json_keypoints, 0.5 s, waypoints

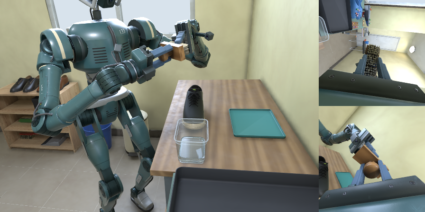R 493 1 356, 12 97 21, 50 -25 83, 36. L 495 53 368, 56 -82 -16, -2 -21 98, 29. Base. Camera 1064 -482 517, -72 55 -42, 63 77 -7
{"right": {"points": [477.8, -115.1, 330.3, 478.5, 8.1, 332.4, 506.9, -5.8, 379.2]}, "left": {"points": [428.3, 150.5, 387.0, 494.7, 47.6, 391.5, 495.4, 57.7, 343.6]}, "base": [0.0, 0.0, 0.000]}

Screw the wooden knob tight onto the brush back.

{"right": {"points": [477.6, -115.4, 330.9, 482.2, 2.4, 355.5, 502.0, -0.2, 356.4]}, "left": {"points": [428.4, 150.5, 386.7, 494.4, 50.3, 376.9, 494.8, 54.4, 357.4]}, "base": [0.1, 0.1, 0.000]}
